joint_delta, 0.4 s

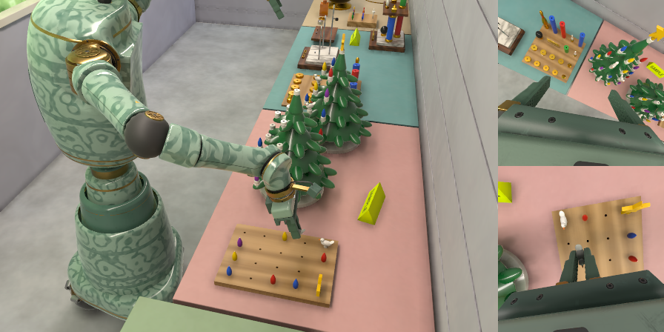R joints 97 63 -113 81 97 -57 52, 566 -471 87, 31 -6 -95, -23 -97 -1, 13. L joints 133 50 -108 95 118 -87 67, 599 278 404, 50 -4 -87, -6 -100 1, 110. Torso joints 288. Base. Camera 399 -1304 901, 5 81 -59, 100 -6 -1

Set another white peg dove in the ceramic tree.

R548558505714442422590494
